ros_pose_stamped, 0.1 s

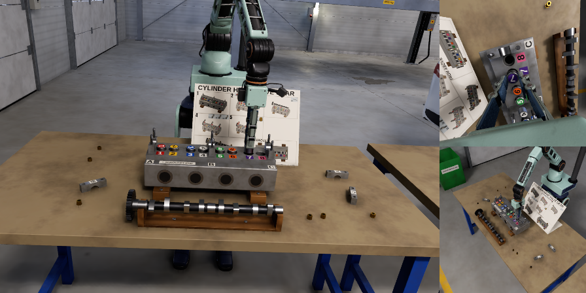R 552 102 972, 0 0 -100, 100 0 0, 29. Base. Camera 1583 -66 1387, -92 7 -39, 4 100 7
pose: {position: {x: 0.5520, y: 0.1017, z: 0.9722}, orientation: {x: 0.707, y: 0.707, z: 0.000, w: 0.000}}
gripper: {position: 0.0292}
base: {forward: 0.0000, left: 0.0000, turn_left: 0.000}

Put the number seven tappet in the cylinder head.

pose: {position: {x: 0.5519, y: 0.1020, z: 0.9711}, orientation: {x: 0.707, y: 0.707, z: 0.000, w: 0.000}}
gripper: {position: 0.0000}
base: {forward: -0.0002, left: 0.0001, turn_left: 0.000}
